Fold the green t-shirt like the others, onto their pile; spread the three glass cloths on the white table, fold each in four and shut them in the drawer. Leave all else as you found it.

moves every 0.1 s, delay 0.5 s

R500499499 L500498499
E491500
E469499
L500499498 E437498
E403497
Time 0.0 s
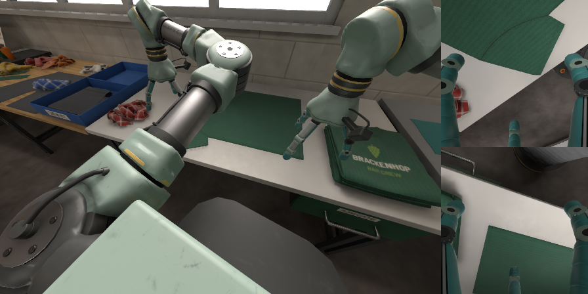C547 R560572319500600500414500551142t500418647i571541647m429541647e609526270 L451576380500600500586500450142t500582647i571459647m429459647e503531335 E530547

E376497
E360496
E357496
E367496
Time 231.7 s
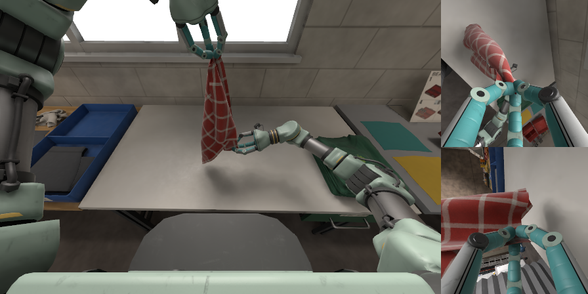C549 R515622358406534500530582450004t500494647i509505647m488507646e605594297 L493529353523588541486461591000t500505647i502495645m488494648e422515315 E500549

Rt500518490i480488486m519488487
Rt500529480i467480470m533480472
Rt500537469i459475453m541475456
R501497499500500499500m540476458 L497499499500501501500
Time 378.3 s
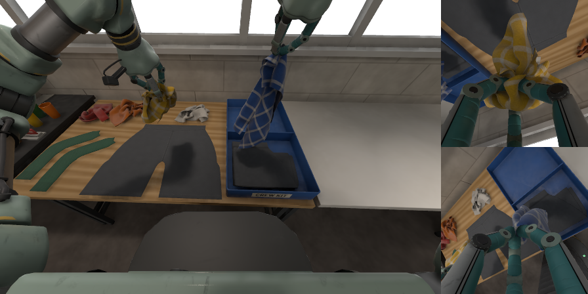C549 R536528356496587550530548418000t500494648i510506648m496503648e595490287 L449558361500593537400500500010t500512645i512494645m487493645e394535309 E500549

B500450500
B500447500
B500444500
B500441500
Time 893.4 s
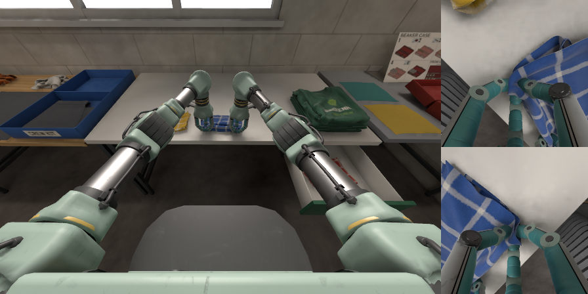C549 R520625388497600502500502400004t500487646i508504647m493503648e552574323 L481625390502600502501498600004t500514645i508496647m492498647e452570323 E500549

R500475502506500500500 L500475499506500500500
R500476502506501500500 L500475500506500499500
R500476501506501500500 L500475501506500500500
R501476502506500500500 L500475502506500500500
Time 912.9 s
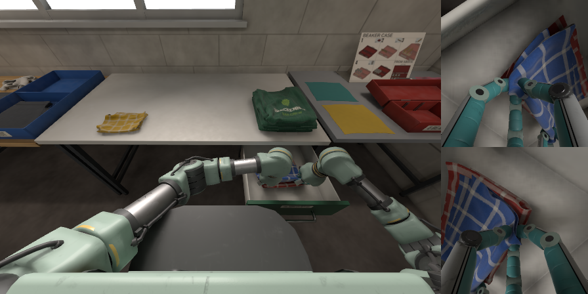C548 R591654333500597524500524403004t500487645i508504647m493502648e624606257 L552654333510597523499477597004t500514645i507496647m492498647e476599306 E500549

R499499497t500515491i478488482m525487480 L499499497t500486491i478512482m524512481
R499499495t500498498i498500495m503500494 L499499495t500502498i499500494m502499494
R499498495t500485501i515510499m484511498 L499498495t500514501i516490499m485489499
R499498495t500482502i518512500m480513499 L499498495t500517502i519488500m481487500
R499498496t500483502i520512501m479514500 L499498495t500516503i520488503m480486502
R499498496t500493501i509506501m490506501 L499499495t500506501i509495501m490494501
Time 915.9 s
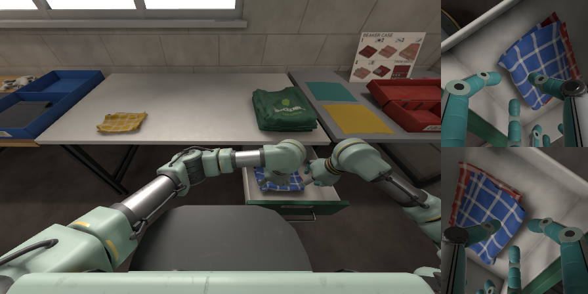C548 R591636326500597523500523403045t500470647i526515647m474515647e632593257 L551636325510597523499477597044t500530647i526485646m474485646e476592311 E500549

R498482504t500485500i513507500m487507500 L498481504t500515500i513492500m487493500
R496469509 L496469509
R494460514 L494461513
R490455518i503502500m497502500e495483533 L491456518
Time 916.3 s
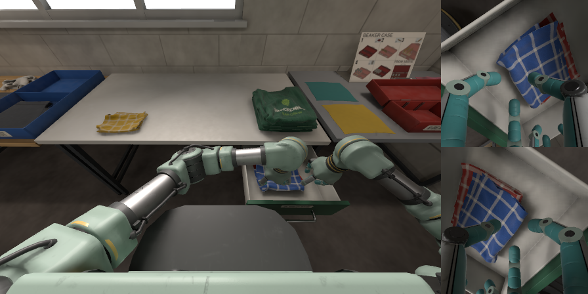C548 R591635326500597522500522403045t500470647i526515647m474515647e632591258 L552635326510597522499477597044t500530647i526485646m474485646e476591311 E500549

R487455522 L487456522
R481460526499500500500 L482460526499500500500e489475512
R475465528 L476465528498500500500
R468472528498500500500 L469472528497500501500
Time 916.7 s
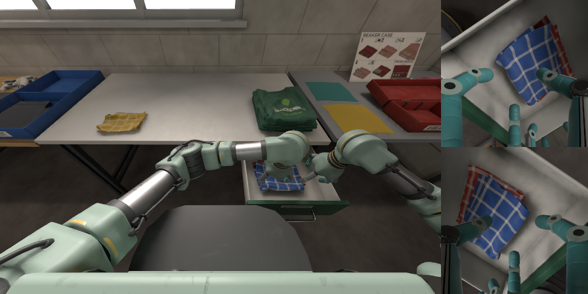C548 R590629328500597522500522403070t500456647i537521647m463521647e633589260 L551629328510597523499477597070t500544647i537478646m463479646e476587313 E500549

R462478526497500500500 L462478526
R457482524 L458483524498500501500
R455485523497500501500 L456486522498500501500
R454487522 L455487522497500501500e466495507
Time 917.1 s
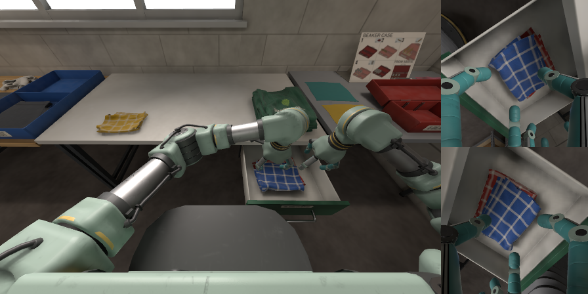C548 R586616335500598522500522402074t500455647i539522647m461522647e631583272 L547616335510597522499478598074t500545647i539477646m461478646e474578318 E500549

R453489521498500501500 L454489521497500501500e467496506
R453490521498500500500 L453491520497500501500e465499504
R452492520498500500500 L453492520498500502500e466498503
R452493520498500501500 L453494520497500502500
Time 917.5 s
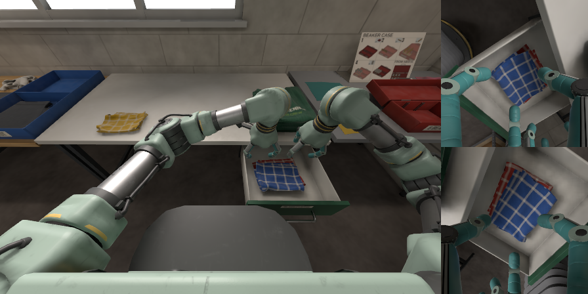C549 R573609344500598518500518402074t500455647i539522647m461522647e621577290 L534609344509598519499481598074t500545647i539477646m461478646e462571322 E500549

R451495519497500501500 L453495520
R452496519e454501529 L452497519497500501500
R451498519497500501500e452501527 L452498519497500501500
R451498519e450502525 L452498519497500502500
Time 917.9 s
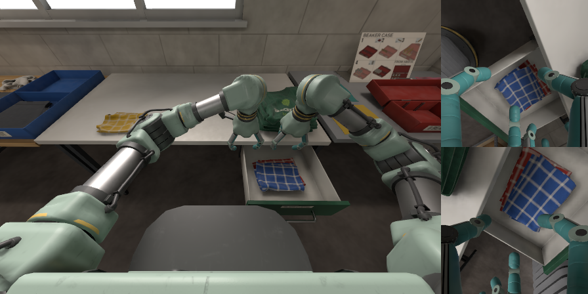C549 R560606351499599516499516401074t500455647i539522647m461522647e613575300 L521606351508598516500484599074t500545647i539477646m461478646e453570324 E500549

R451498518497499501500 L452498519497500502500
R451498517 L452498517497500502500
R452498516497500501500 L453498516497500502500
R458499513 L459498513
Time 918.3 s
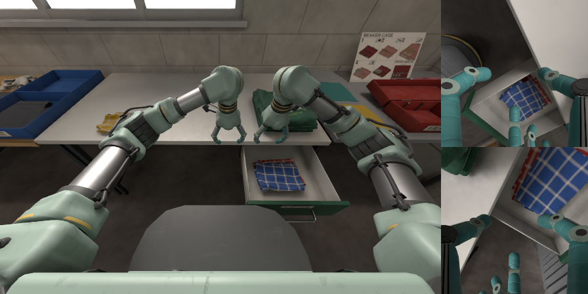C549 R543605358498599512499512401074t500455647i539522647m461522647e597573313 L504605358507599513500487599074t500545647i539477646m461478646e439570324 E500549

R467499509498500501500 L467499509498500501500
R480498505 L480499505
R490498501 L490499502
Le503504500
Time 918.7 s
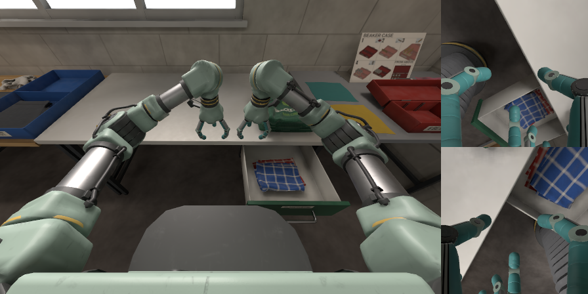C549 R529605363497600509500509400074t500455647i539522647m461522647e585572318 L491605363505599509500491600074t500545647i539477646m461478646e432569323 E500549

hold
hold
hold
hold
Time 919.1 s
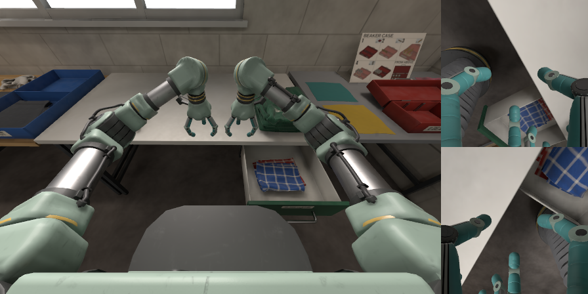C549 R519605367497600506500506400074t500455647i539522647m461522647e574570322 L481605366504600507500493600074t500545647i539477646m461478646e426568322 E500549

hold
hold
R501499499 L501499499
R502499499
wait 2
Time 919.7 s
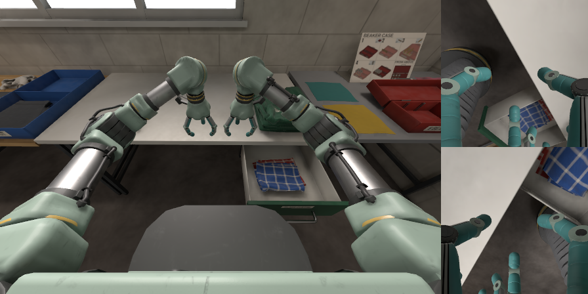C549 R518605367496600507500507400074t500455647i539522647m461522647e573570322 L480605367504600507500493600074t500545647i539477646m461478646e426569322 E500549

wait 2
B500504500
B500511500
B500520499
B500528499
B500535500
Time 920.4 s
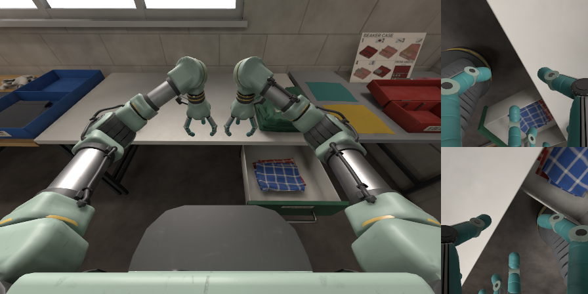C549 R519605367496600507500507400074t500455647i539522647m461522647e573571322 L481605367504600507500493600074t500545647i539477646m461478646e426569322 E500549

B500542500
B500549500
B501555499
B501560499
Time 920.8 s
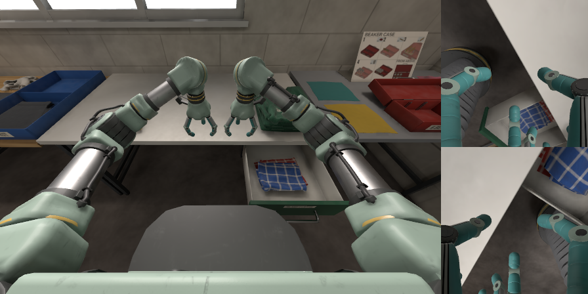C549 R518605367496600507500507400074t500455647i539522647m461522647e571571322 L480605367503600507500493600074t500545647i539477646m461478646e424569322 E500549

B500564499
B500567500
B500570500
L500498498 B500572499
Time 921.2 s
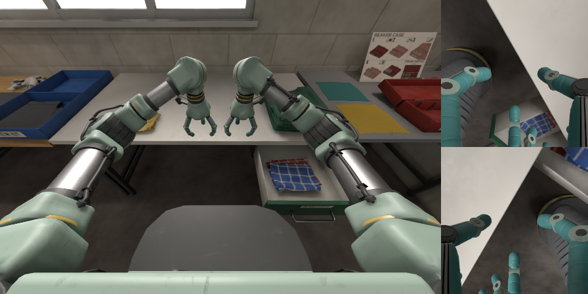C549 R518605367496600507500507400074t500455647i539522647m461522647e572570322 L480605367504600507500493600074t500545647i539477646m461478646e425569322 E500549

B500572499
B501571499
B501570500
B500567499
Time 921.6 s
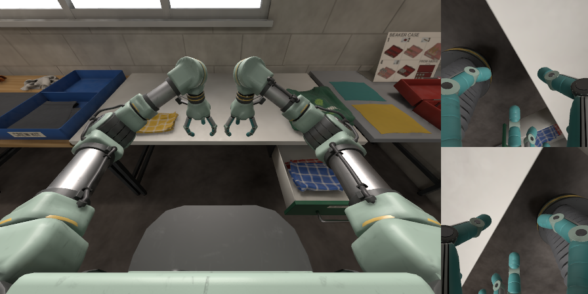C549 R519605367496600507500507400074t500455647i539522647m461522647e573571322 L480605367504600507500493600074t500545647i539477646m461478646e425569322 E500549

B500564499
B500560499
B500554500
B500548500
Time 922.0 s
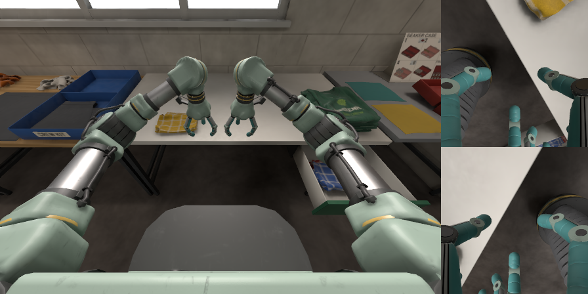C549 R519605367497600507500507400074t500455647i539522647m461522647e570571322 L481605367504600507500493600074t500545647i539477646m461478646e422569322 E500549

B500542500
B500535499
B500527500
B500520500
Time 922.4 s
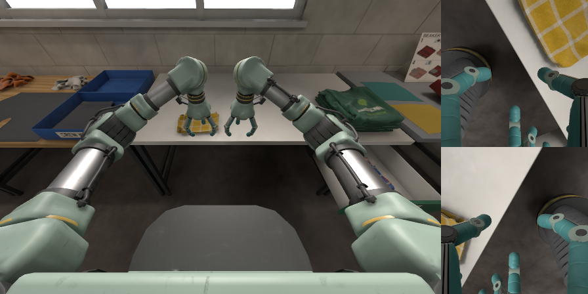C549 R519605367497600507500507400074t500455647i539522647m461522647e574571322 L481605367504600507500493600074t500545647i539477646m461478646e426569322 E500549

B500511500
hold
hold
R502499503t500498500i502501500m498501500 L502499503t500503500i502499500m498499500
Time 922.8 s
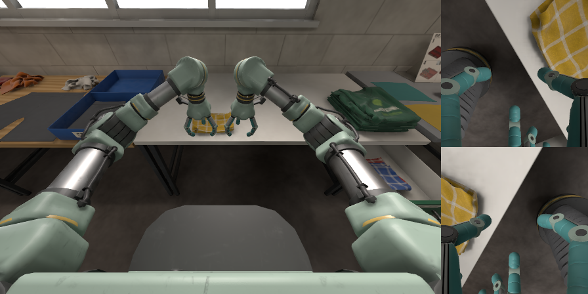C549 R519605367497600507500507400074t500455647i539522647m461522647e574571322 L481605367504600507500493600074t500545647i539477646m461478646e427569322 E500549

R499500509499500500500 L500500508499500500500t500510500i508495500m492495500
R497501516498500500500t500498500 L498502516498499500500
R498503522497500499500i501501500m499501500 L499503522497499501500
R500505526497500499500 L500504525497499501500
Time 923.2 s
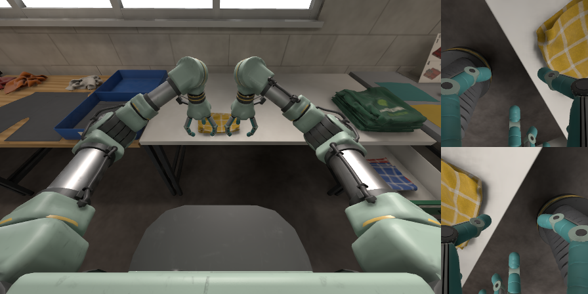C549 R520605367497600507500507400074t500455647i539522647m461522647e575571322 L481605367504600507500493600074t500545647i539477646m461478646e427569322 E500549

R500506527497499500500 L502505526496500501500
R501508526497499500500 L502507526497500501500
R500510524 L502510525498500501500
R500513522 L502513523
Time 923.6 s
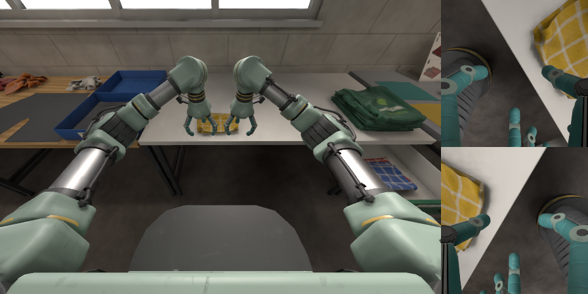C549 R519606369496600506500506400077t500453647i540523647m460523647e571571322 L481606369504600506500494600088t500553647i545474646m455474646e428569322 E500549

R500516519 L501516521
R500519515 L501519515
R500522509 L500522510
R500521504 L500521504
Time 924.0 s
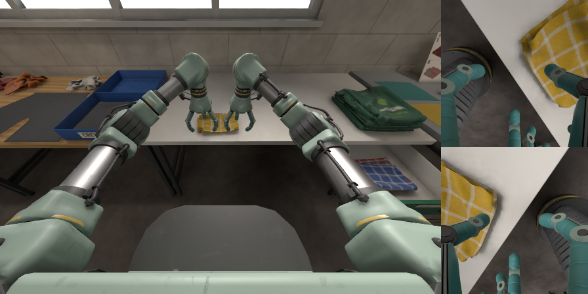C549 R519608378497600501501501400078t500453647i541523647m459524647e562570324 L481608378503600501500499600092t500555647i547473646m453473646e437568324 E500549

R501517501 L500517501
R500510499 L500510499
R500504498500500500500
L499500497500500500500
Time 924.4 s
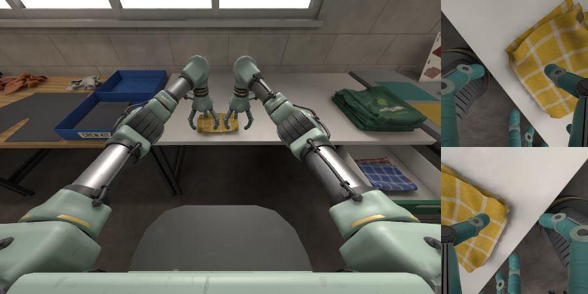C549 R519613386497600500501500400078t500453647i541523647m459524647e553569324 L482613386502600500499500600092t500555647i547473646m453473646e447567324 E500549

hold
hold
L500498497
hold
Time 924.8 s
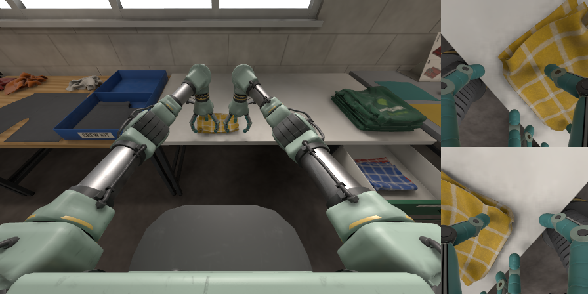C549 R519620387497600500501501400078t500453647i541523647m459524647e551571323 L482619387502600501500499600092t500555647i547473646m453473646e450569324 E500549

hold
hold
R500497495 L498498496
hold
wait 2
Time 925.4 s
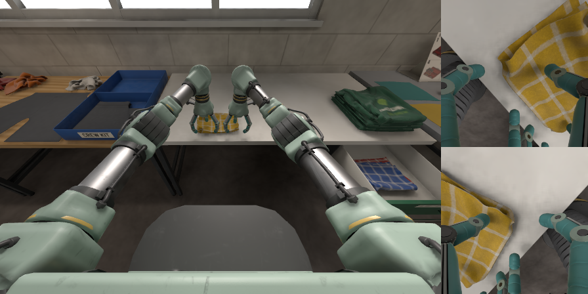C549 R518620388497600500501500400078t500453647i541523647m459524647e550571323 L482620388502600500500500600092t500555647i547473646m453473646e450569324 E500549

hold
R500500497 L500499497
R500501497 L500501497
R500503497 L500503497
R500504497 L499505497
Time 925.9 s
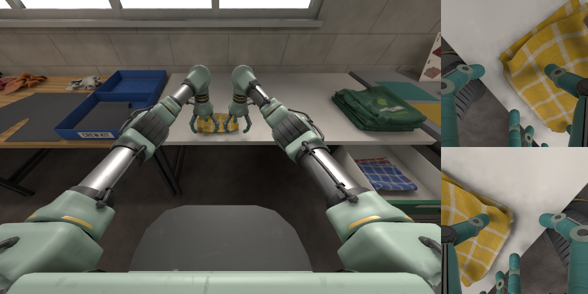C549 R518620387497600500501500400078t500453647i541523647m459524647e551571323 L481620387502600500499500600092t500555647i547473646m453473646e449570324 E500549

R500506497 L499506497
R500506497 L499506497
R500506497 L499506497
R500506497 L499506497
R500506497 L499506497
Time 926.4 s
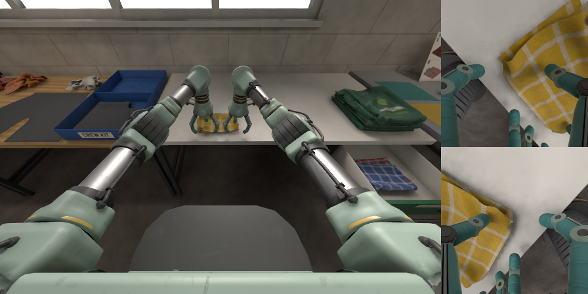C549 R518621387497600500501500400078t500453647i541523647m459524647e551572323 L481621387502600500500500600092t500555647i547473646m453473646e449570324 E500549

R500506497 L499506497
R500505497 L500505497
R500503497 L500504497
R500501498
